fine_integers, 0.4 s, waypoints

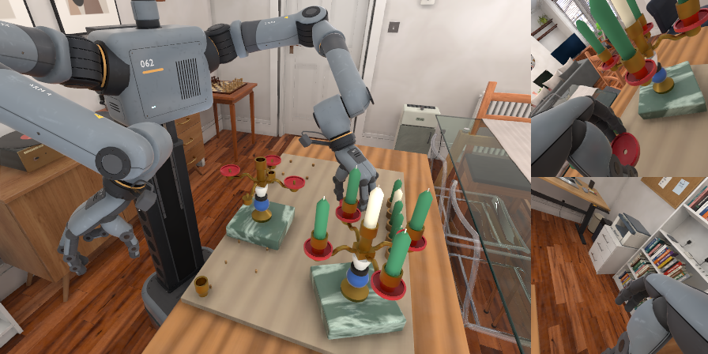R 416 -365 179, -1 0 -100, -51 -86 0, 69, tips 17 4 124, 27 89 125, 6 89 125, -13 40 67. L 646 119 139, 1 -1 -100, -99 16 -1, 44, tips 16 -13 124, 26 -74 125, 6 -74 125, -13 -42 57. Base. Camera 869 -441 567, -57 63 -53, 75 67 -1
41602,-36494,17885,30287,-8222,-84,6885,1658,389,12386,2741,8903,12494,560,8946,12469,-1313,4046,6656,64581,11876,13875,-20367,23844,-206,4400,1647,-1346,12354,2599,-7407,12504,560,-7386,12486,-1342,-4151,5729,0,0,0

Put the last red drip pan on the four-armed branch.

41609,-36448,17903,30286,-8219,-75,6915,1647,401,12387,2720,8924,12493,560,8944,12466,-1334,4057,6607,60175,7096,21169,-21027,23317,-102,2852,1808,-3050,12116,2502,-6629,12392,560,-6441,12230,-1338,-4216,5663,3,0,7
